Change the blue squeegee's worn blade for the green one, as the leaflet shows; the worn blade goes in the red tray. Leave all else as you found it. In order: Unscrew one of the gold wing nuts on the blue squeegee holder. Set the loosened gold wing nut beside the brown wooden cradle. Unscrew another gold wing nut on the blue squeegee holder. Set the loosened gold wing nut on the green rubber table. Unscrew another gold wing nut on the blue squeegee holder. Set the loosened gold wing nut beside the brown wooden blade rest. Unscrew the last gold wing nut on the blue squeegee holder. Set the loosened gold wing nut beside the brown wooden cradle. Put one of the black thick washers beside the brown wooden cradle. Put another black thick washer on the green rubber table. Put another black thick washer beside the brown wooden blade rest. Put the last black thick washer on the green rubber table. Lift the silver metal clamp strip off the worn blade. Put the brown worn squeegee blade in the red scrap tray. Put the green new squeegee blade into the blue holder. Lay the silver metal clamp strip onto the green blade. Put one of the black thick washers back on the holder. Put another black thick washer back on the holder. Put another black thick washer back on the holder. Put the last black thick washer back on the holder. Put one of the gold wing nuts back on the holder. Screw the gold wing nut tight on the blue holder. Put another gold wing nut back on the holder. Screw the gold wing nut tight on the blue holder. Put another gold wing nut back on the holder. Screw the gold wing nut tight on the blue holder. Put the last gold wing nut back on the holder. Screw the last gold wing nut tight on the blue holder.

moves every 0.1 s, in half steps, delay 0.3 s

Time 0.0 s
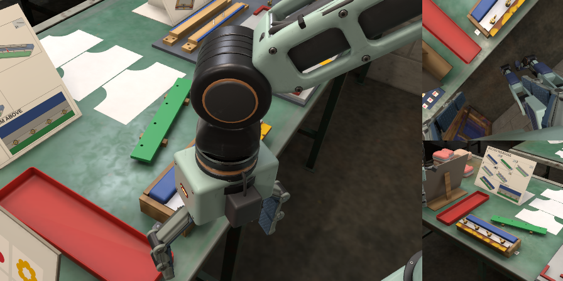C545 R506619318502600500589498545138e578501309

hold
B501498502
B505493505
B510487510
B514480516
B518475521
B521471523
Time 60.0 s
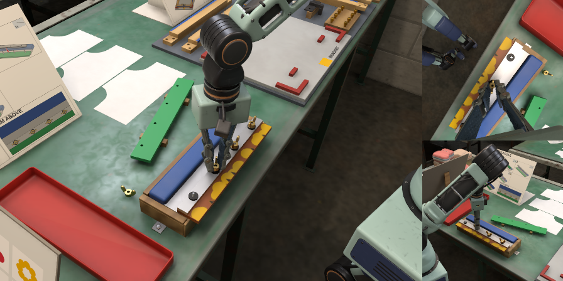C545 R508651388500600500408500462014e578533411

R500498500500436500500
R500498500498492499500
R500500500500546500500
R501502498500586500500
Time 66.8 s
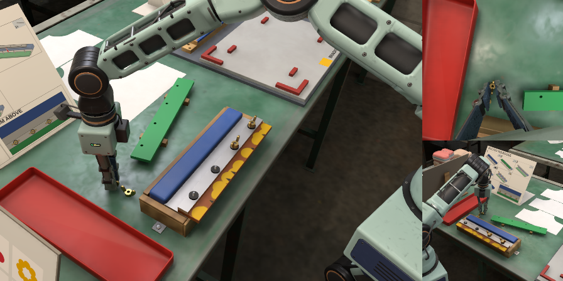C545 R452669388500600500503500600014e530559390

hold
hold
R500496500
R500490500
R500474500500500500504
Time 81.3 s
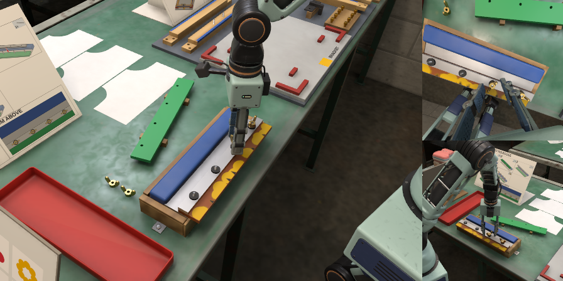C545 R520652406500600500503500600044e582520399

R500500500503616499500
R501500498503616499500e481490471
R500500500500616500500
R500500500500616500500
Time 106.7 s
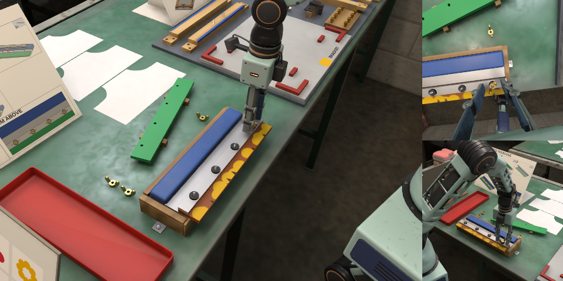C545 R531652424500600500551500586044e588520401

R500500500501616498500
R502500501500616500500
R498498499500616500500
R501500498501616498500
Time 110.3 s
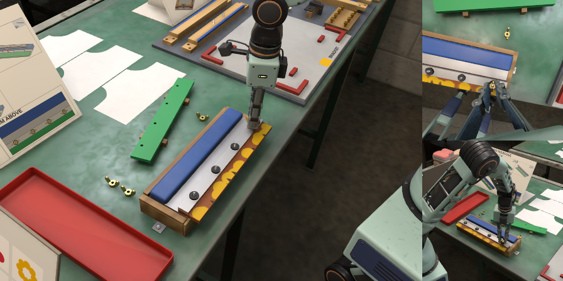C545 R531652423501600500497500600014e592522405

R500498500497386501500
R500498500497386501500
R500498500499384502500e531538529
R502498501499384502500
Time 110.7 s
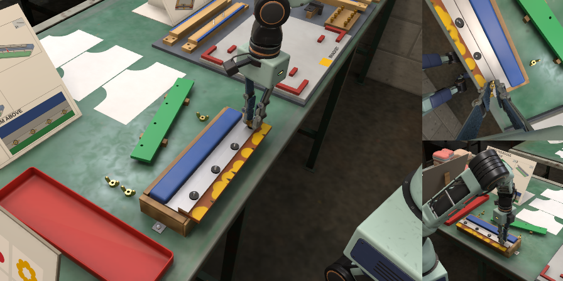C545 R531652424500600500420500561014e599528412

R502498501499384502500
R502498501499384502500e525538525
R502498501499392502530
R502498501500438500500
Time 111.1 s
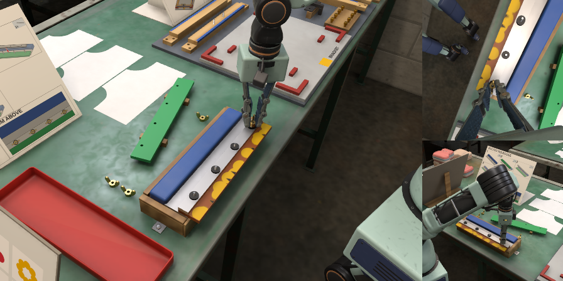C545 R531652424500600500402500478014e605536418

R503500499500492500500
R499502497500552500500e494488493
R501502498500596500500
R500500500500614500500
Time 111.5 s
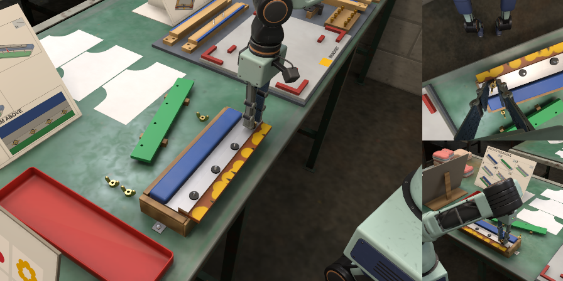C545 R531652424501600500440500420028e609542422

R499500497500616500500e476464473
R500500500500618500500
R500500500500618500500
R500498500501616498500e470466471
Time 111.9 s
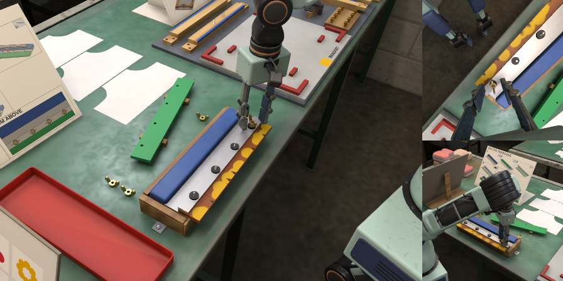C545 R531652424500600500406500467044e606537419

R500498500501616498500
R500500500500618500500
R501500498500616500500
R500500500501616498500e472478472
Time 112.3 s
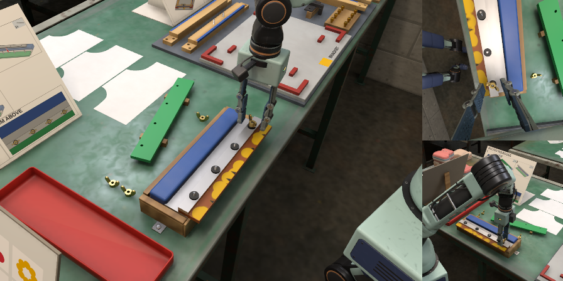C545 R531652423500600500415500552044e600529413

R500500500501618498500
R500500500500614500500
R500498500500616500500
R500500500500618500500
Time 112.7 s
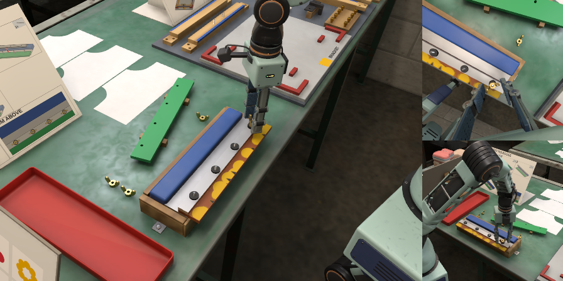C545 R531652424500600500478500597044e593523405

R500500500501618498500
R500500500501616498500e475488477
R500500500500618500500
R500500500500614500500
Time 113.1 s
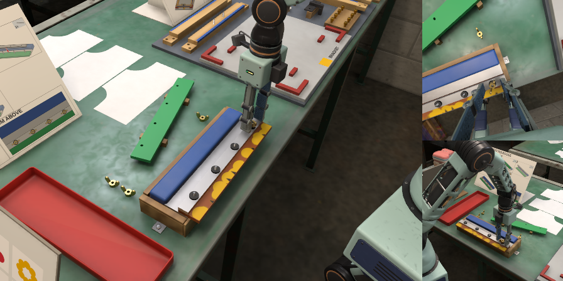C545 R531652424500600500570500572044e587519398

R500500500501614498500
R498500499501616498500
R500500500500616500500
R500500500500616500500e478494479
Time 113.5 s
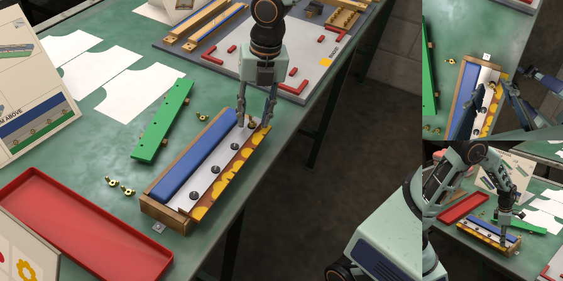C545 R531652424500600500600500491044e581516393

R500500500501616498500
R500500500501618498500
R500500500501612498460e480498479
R500500500501604498460
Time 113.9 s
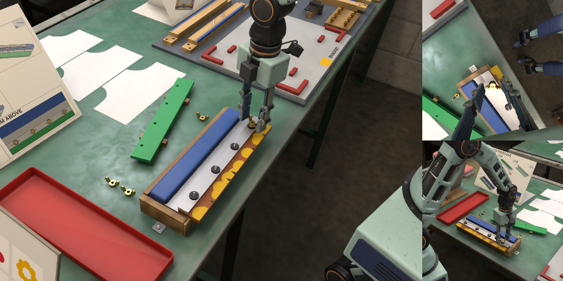C545 R531652424500600499556500417044e575515388

R500500500501584498460
R500500500500548500464
R500500500
hold
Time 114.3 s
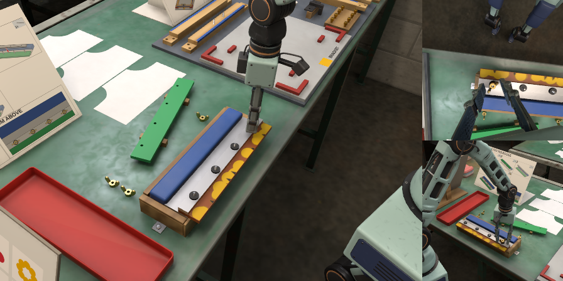C545 R531652424500600500474500403036e570515383

hold
hold
hold
R500500500500452500500
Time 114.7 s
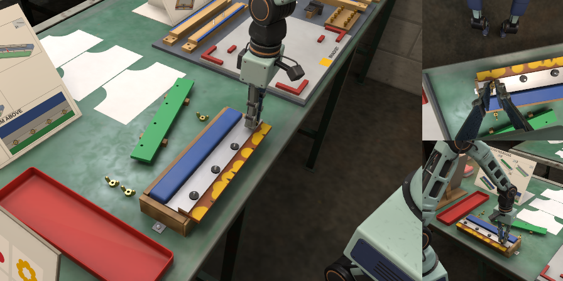C545 R531652424500600499454499411014e568515382

R500500500502402501500
R500500500500384500500
R500500500499386502500e528502526
R500500500499386502500
R500500500499386502500
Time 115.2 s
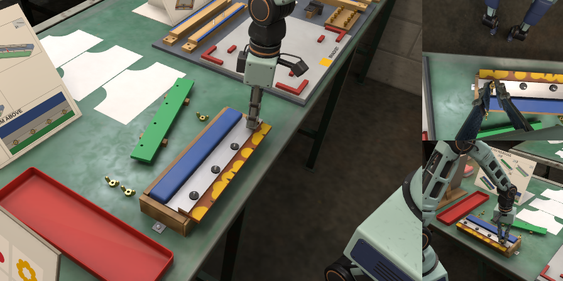C545 R531652424500600500489500401014e570515383

R500500500499384502500
R502500501497384501500e531506529
R502500501497386501500
R502500501499384502500
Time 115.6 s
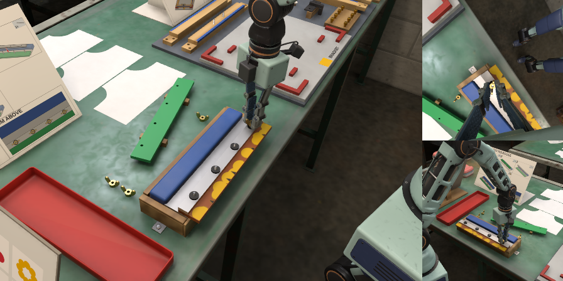C545 R531652424500600500569500428014e575515388

R500500500499384502500e530510529
R500500500500384500500
R502500501498386499500
R502498501497388501500e533516530
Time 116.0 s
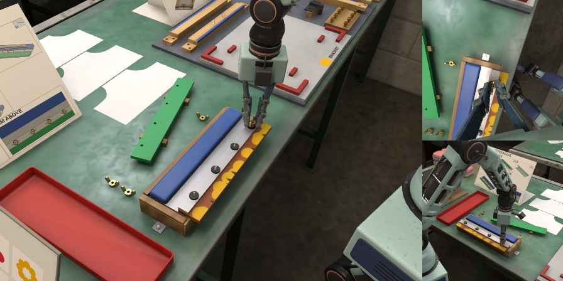C545 R531652424500600500600500507014e581516394

R502498501499384502500
R502498501499386502500e534520533
R500498500500386500500
R500498500500386500500
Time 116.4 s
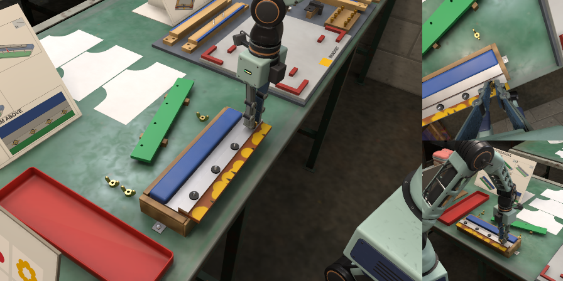C545 R531652424500600500558500582014e588519400

R500498500499386502500
R502498501497384501500e536532535
R501498503498386499500
R501498503499388502500e533534532
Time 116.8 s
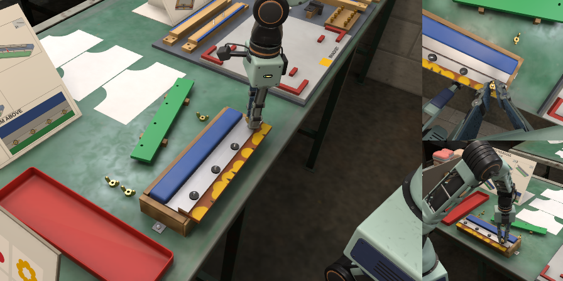C545 R531652423500600500475500597014e594523406

R501498503499386502500
R501498503499384502500
R499498502499386502500e528538528
R499498502499384502500
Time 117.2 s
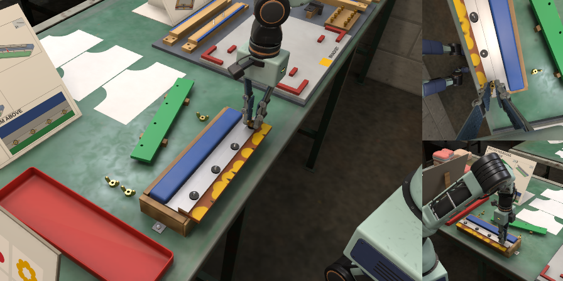C545 R531652423500600500410501543014e601530414

R501498503499386502500
R501498503499394502530e524536522
R501498503499438502500
R501498503500492500500
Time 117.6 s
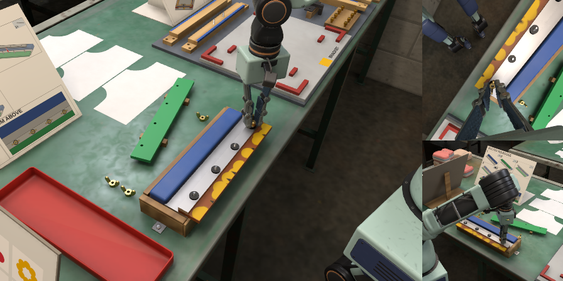C545 R531652423501600500410500457014e607538420

R500500496500550500500
R498502495500596500500e484470481
R501500498500616500500
R500500500500618500500
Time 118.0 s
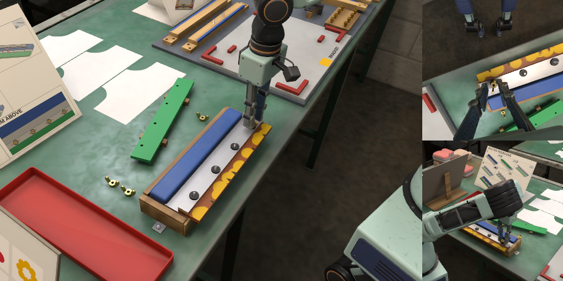C545 R531651424501600500438500421033e610543423

R500500500501618498500e473464475
R500500500501616498500
R500500500500616500500
R500500500500616500500e473470470
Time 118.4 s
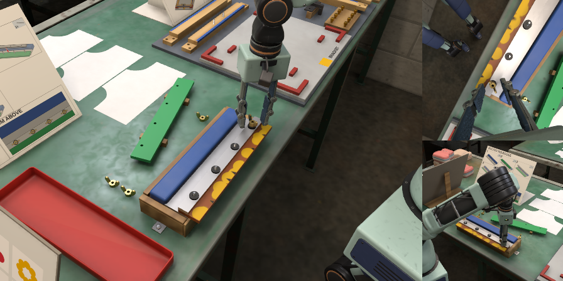C545 R531651424500600500401500489044e605535417

R500500500501616498500
R500500500501616498500
R498498499500616500500e471474469
R500498500500616500500
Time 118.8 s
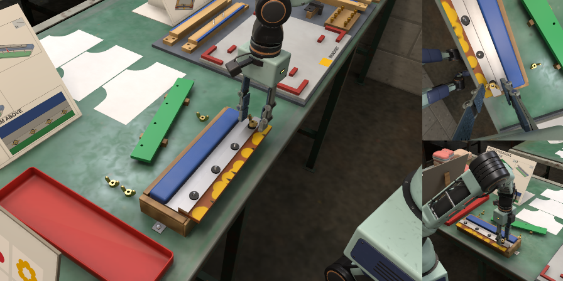C545 R531652424500600500430500571044e599527411

R502500501501616498500
R500500500501616498500
R498500499500618500500e473486475
R500500500500616500500
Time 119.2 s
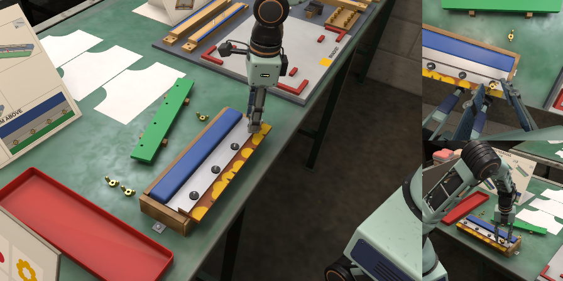C545 R531651424500600500499500600044e592522404

R502500501501616498500
R500500500501614498500
R498500499500616500500
R500500500500618500500e478492479
